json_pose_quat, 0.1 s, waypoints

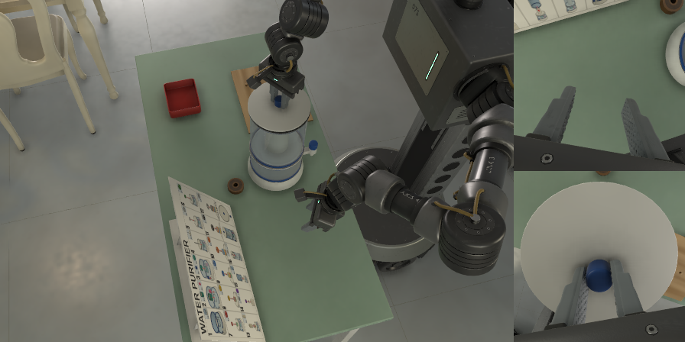R 500 9 1069, 0 0 -100, 57 -82 0, 25. L 497 298 942, 30 -17 -94, -49 -87 0, 51. Camera 750 748 2077, -12 -47 -87, -97 25 0
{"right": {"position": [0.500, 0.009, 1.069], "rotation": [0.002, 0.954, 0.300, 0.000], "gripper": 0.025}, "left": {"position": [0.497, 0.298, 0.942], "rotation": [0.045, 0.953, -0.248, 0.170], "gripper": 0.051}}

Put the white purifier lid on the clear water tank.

{"right": {"position": [0.501, 0.010, 1.064], "rotation": [0.001, 0.955, 0.296, 0.002], "gripper": 0.013}, "left": {"rotation": [0.044, 0.953, -0.248, 0.166]}}
